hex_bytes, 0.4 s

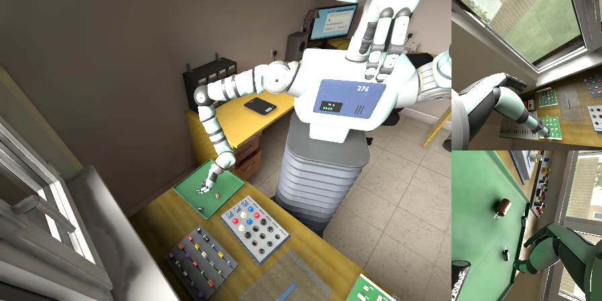R -159 825 587, -71 69 12, -15 1 -99, 20, tips 13 17 104, 13 62 106, 5 37 62. L 216 135 328, 0 100 0, 30 0 95, 81, tips 13 10 103, 18 -89 104, 3 -90 105. Base. Camera 875, -3 70 71, 100 5 0

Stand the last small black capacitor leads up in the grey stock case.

7DF7CA86483682E85BC018008008007F47FE7F1800800800800800800800800800000800800800800800800800800800800800800
